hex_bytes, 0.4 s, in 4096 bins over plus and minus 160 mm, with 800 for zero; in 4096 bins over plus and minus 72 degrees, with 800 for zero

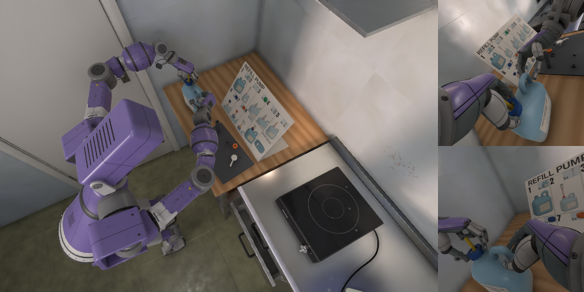R -137 922 781, -52 50 69, 80 -1 61, 22, tips 15 28 125, 21 65 126, 4 65 125, -12 66 122. L -203 902 867, 0 100 0, -99 0 12, 37, tips 15 -21 124, 24 -73 125, 7 -73 125, -10 -42 56. Base. Camera 1870, -4 88 46, 100 5 0

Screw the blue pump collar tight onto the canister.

800800800800800800C4A8008008008008008008008008008008008008078007F77FC8015BA8968048348038037CE8018007D2802800800800800800800
